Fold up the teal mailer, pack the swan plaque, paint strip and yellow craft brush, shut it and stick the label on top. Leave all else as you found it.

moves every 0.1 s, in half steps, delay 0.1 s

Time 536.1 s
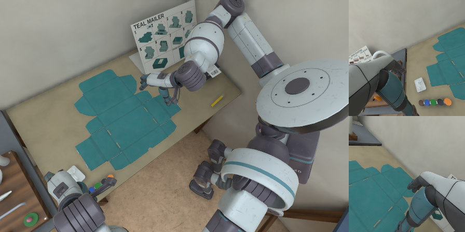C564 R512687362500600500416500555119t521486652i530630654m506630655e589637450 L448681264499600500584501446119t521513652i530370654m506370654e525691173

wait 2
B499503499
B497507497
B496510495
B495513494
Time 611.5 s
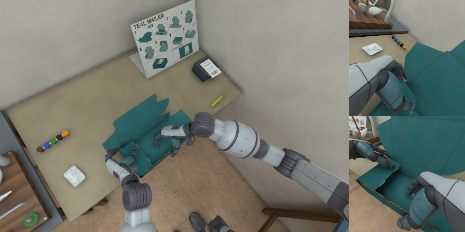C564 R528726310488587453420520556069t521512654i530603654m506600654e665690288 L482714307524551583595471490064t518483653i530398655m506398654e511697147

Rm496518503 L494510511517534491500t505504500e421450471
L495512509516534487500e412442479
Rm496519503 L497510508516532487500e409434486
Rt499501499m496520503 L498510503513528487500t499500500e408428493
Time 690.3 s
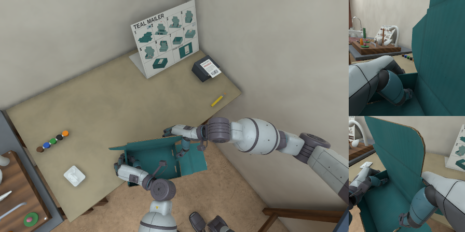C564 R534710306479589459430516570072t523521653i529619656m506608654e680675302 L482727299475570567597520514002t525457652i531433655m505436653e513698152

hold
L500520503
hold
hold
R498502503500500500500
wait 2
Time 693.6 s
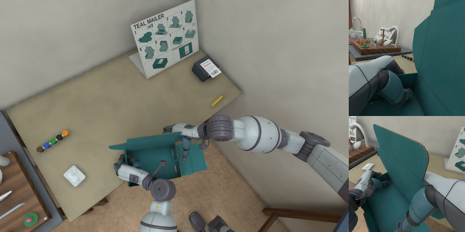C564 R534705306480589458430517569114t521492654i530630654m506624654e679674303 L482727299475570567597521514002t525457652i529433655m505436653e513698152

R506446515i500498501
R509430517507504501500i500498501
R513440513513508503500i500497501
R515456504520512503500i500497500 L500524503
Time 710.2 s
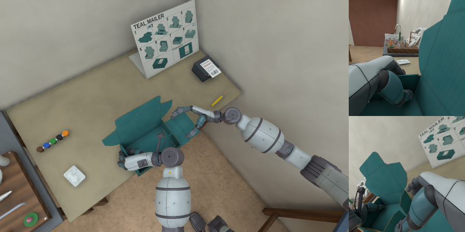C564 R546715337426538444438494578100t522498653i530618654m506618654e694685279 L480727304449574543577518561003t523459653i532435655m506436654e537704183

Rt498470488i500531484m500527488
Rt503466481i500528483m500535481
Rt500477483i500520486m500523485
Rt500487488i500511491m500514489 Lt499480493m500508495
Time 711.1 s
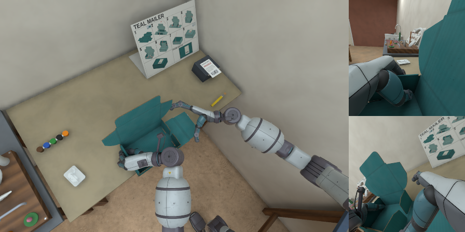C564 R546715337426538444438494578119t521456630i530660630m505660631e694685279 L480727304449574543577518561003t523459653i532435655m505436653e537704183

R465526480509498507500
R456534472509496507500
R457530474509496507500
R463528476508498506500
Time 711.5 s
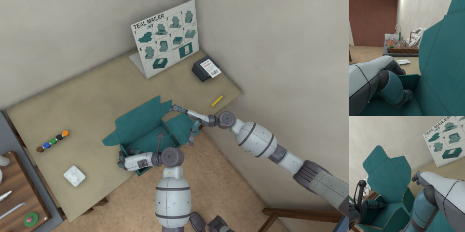C564 R539720333425538445437487576119t521456630i530660630m505660631e687690274 L480727304449574543577518561003t523459653i532435655m505436653e537704183

R468524480505498504500
R472518483
R475516483
R477516481
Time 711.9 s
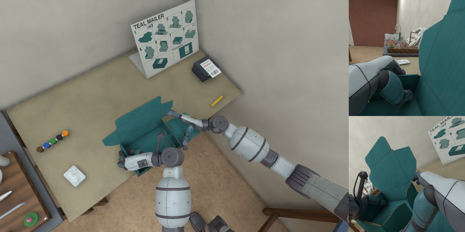C564 R533725328425537445436483575119t521456630i530660630m505660631e680695270 L480727304449574543577518561003t523459653i532435655m505436653e537704183

R478514483
R486508489
hold
Ri501500501
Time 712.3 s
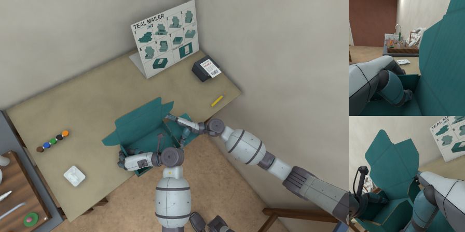C564 R529727325425537445436483575119t521456630i530660630m505660631e677696268 L480727304449574543577518561003t523459653i532435655m505436653e537704183

Rt501500499
Rt501502501i500498503m500498502
Rt500506504i500494505m500495505
Rt500501502i500491508m500492508 Lt498480493
Rt500499499i500489509m500490509
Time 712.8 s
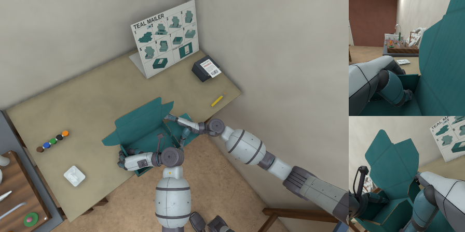C564 R530727325425537445436483575119t521457631i529657634m505657635e677696268 L480727304449574543578518561003t523459653i532435655m505436653e537704183

Rt500503502i501498501m500500499
Rt500505503i501500498
Rt500507505i501499500m500502498
hold
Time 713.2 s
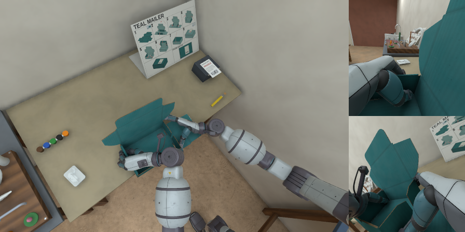C564 R530727325425537445436483575119t521459632i529652637m505654636e677696268 L480727304449574543578518561003t522459652i532435655m505436653e537704183

hold
hold
R497502500502502501500
hold
hold
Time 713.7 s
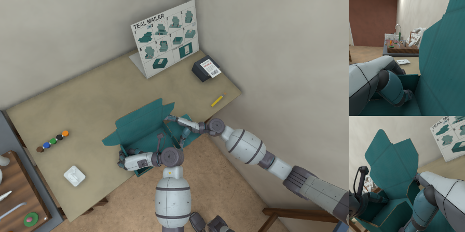C564 R530727325426537445436483575119t521460633i529651638m505653638e677696269 L480727304449574543577518561003t522459652i532435655m505436653e537704183

hold
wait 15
Ri504497503m500498503
hold
R496500499m500498503
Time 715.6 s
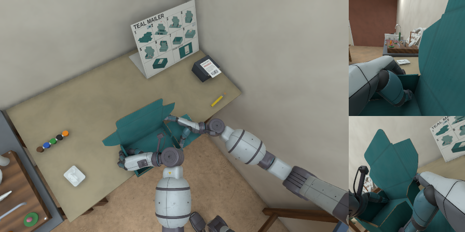C564 R530727326425537445436483575119t521460633i531651639m505652639e677696268 L480727304449574543577518561003t522459652i532435655m505436653e537704183

Rm500497503
Rt501504503m500497503
Ri500498501m500497503
hold
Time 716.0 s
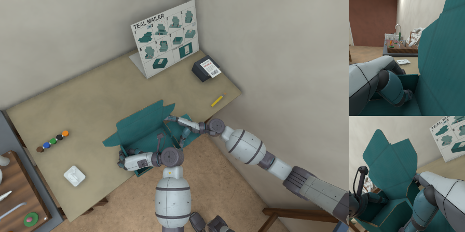C564 R530727326425537445436483575119t521460634i532650640m505648644e677696268 L480727304449574543577518561003t522459652i532435655m505436653e537704183

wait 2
L502506501498502503500t497482495i497515494
L500504503495502506500t497484495i497514494
L499502502496502505500t497485495i498514494
Lt497486496i500513495
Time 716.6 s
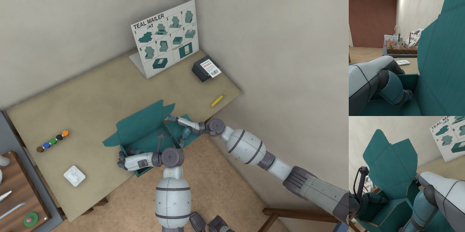C564 R530727325425537445436483575119t521460634i532650639m505648645e677696268 L480727304447574543577521560004t522459653i529434655m505436653e537704183

L502502501m502508496
R497500500 Lt497487496
hold
Li500513495m500507496
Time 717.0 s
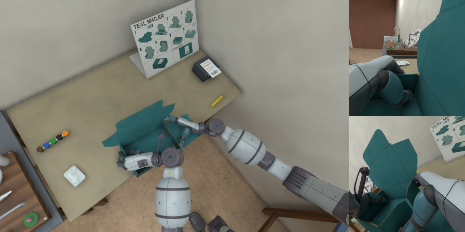C564 R529727325425537445436483575119t521461634i532650640m505647645e677696268 L479727304447573543578521559004t522459653i529434655m506435654e536704183

Lm500496500
hold
Lm501495500
Lm501491503
Rm500497503 Lm501491503
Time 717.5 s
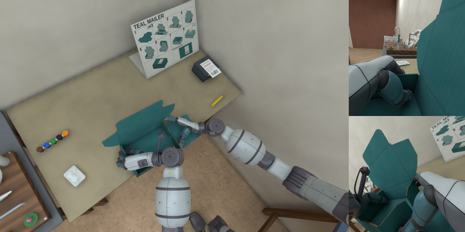C564 R529727325425537445436483575119t522461634i532650640m505647645e677696268 L480727304447573543577521560006t521458652i530434655m507431654e536704183

Ri502498501 Lm501491503
Ri502498502 Lm500491503
Ri502498502m500497503 Lm500491503
Li499514494m500491502
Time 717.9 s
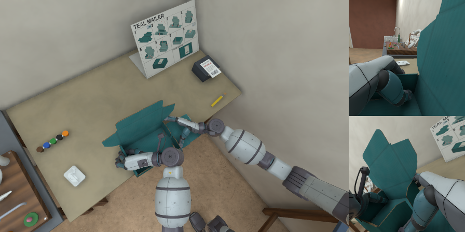C564 R529727325425537445436483575119t522461634i533649640m505645647e677696268 L480727304447573543577521560012t521458652i530433656m508419658e536704183

Rm500497503 Lm500491502
hold
hold
hold
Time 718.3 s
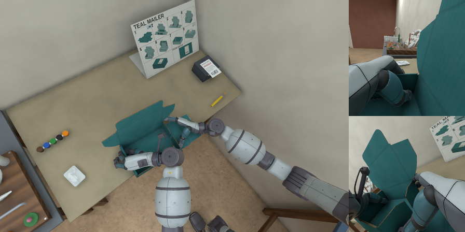C564 R529727326425537445436483575119t522461634i533649641m505642651e677696268 L480727304447573543577521560017t521458652i529433655m508408661e536704183

L503504500
L502510501
L502516501501500498500
L502520501
L502524501502502501500
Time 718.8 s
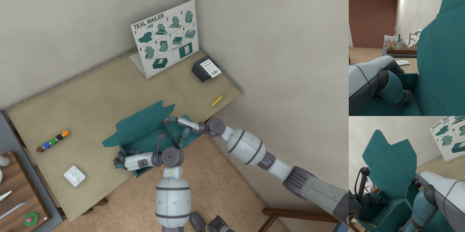C564 R530727325425537445436483575119t522462635i533649641m505641651e677696268 L480728304447573543577520560017t521457652i529433655m508407661e537704183

L502530501502502504500
L501532498503502505500m500492500
L501536498508502506500m501492501
L500536500509502507500m500491501
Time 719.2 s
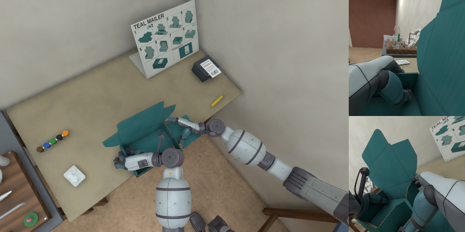C564 R530727325425537445436483575119t521462635i533649641m505641651e677696268 L480728304448573544578520559018t522456652i529432656m508403661e537704183

L500536497510502510500m500491501
L500534497511502512500t497492498m500493500
L498530499m500494499
L498526499
